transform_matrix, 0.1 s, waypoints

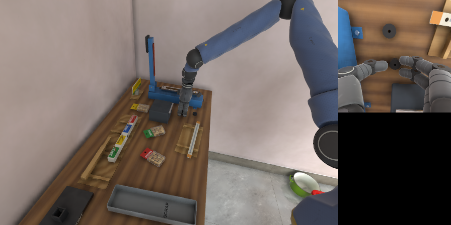R 399 -809 16, 1 0 -100, 40 92 0, 24, tips 0 -27 159, 15 19 160, -15 21 160. Base. Camera 683 -2 679, -19 -76 -62, -98 18 7
matrix: -0.918 0.397 0.007 0.399 0.397 0.918 0.001 -0.809 -0.007 0.004 -1.000 0.016; gripper: 0.024; thumb: 0.000 -0.027 0.159; index: 0.015 0.019 0.160; middle: -0.015 0.021 0.160
base: 0.000 0.000 0.000

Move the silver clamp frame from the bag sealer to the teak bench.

matrix: -0.918 0.397 0.008 0.399 0.397 0.918 0.001 -0.809 -0.006 0.004 -1.000 0.037; gripper: 0.046; thumb: 0.000 -0.035 0.159; index: 0.015 0.033 0.160; middle: -0.015 0.033 0.160
